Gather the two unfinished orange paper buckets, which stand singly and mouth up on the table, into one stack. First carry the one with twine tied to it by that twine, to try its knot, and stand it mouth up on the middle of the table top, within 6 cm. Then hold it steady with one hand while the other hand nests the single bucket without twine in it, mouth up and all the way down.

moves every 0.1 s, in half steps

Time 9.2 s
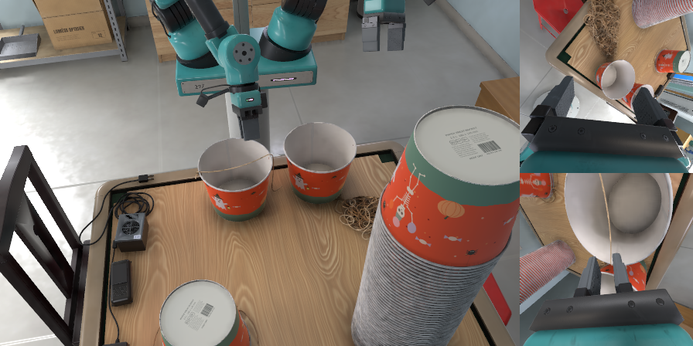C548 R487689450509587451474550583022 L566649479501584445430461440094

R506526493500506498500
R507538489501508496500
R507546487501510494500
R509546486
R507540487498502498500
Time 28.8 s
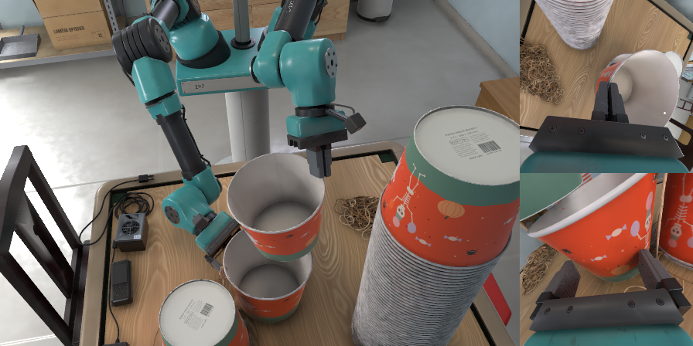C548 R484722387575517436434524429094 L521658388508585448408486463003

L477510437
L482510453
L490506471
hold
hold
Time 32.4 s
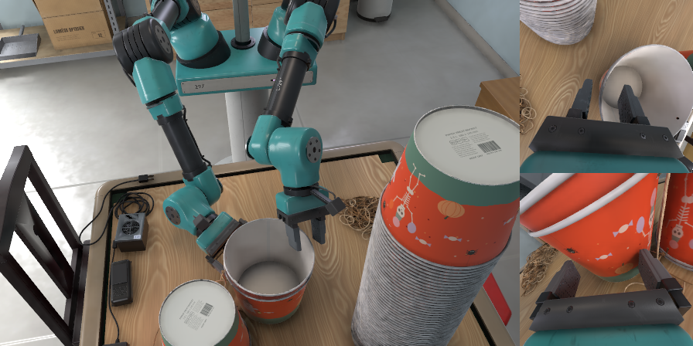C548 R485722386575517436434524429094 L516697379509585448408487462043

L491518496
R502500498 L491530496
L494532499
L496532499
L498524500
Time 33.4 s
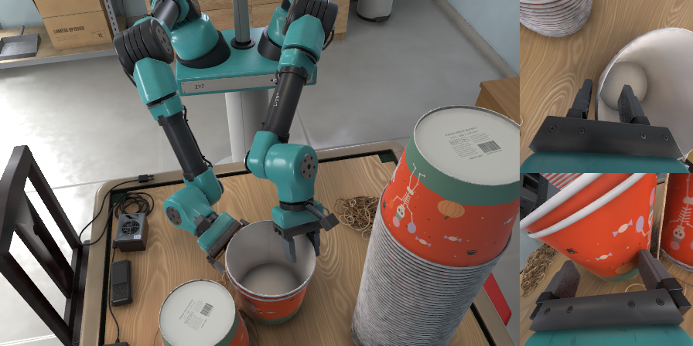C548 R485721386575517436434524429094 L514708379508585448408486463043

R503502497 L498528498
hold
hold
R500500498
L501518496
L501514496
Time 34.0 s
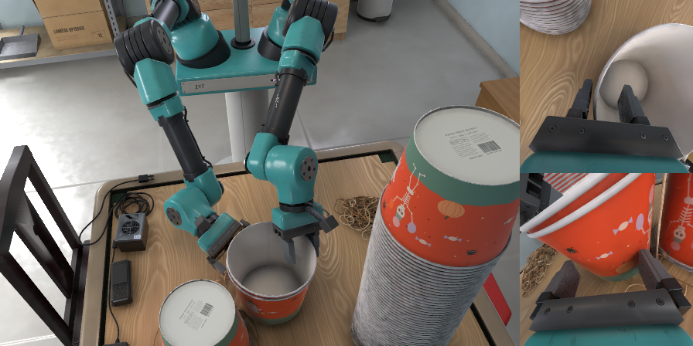C548 R486722385575517437434524428094 L514709379508586449408486463043

L501500496
R500500502 L501482496
R487498511 L500458498
R472496522 L499436506
R460494532 L497418512
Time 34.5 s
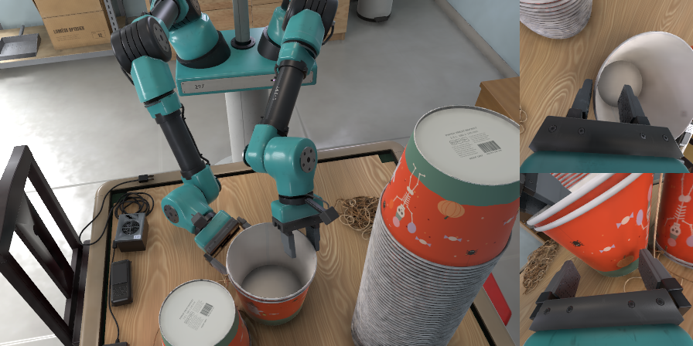C548 R483721388575517436434524429094 L514701379509585448408486462043

R455492537 L500408518
R452480540 L506410536
R454468539 L515422553
R454454539 L521436568
R457446537 L527452580
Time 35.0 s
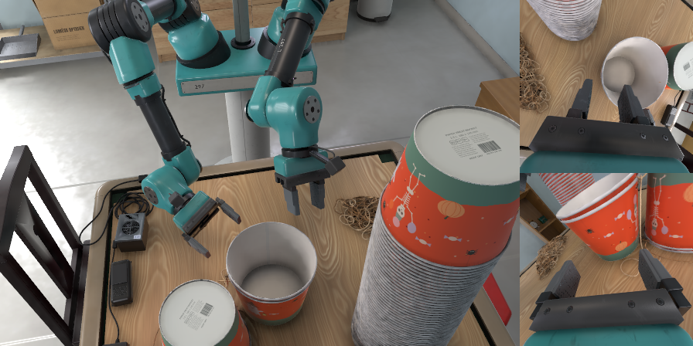C548 R470714398575517436434524429094 L516679391509585448408486462043

R467454529 L529464580
R477468521 L528470576
R490484510 L522478558
L514484538
L506494518
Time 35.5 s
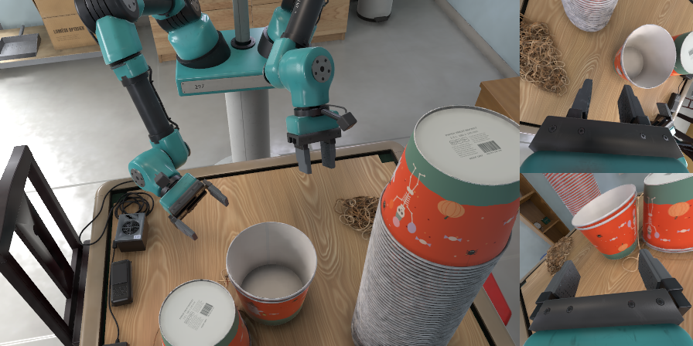C548 R465706403575517436434524429094 L523672408509585448408486462043

hold
hold
hold
hold
hold
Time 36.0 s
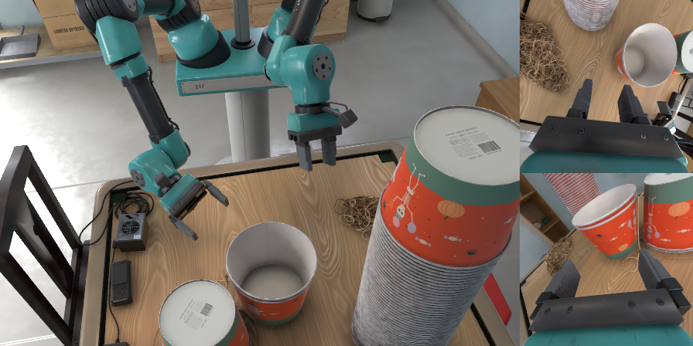C548 R465707403575517436434524429094 L523671409509585448408486462043

hold
hold
hold
hold
hold
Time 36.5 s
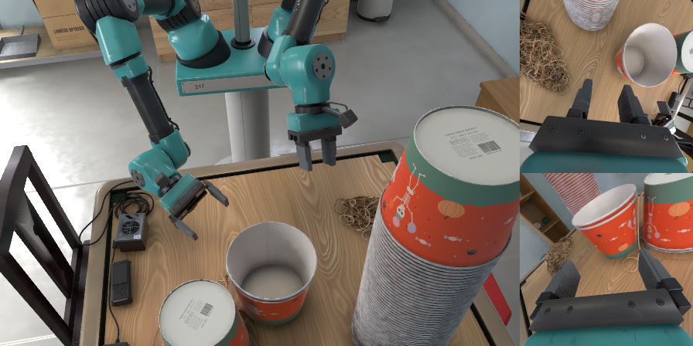C548 R465707403575517436434524429094 L523671409509585448408486462043

done
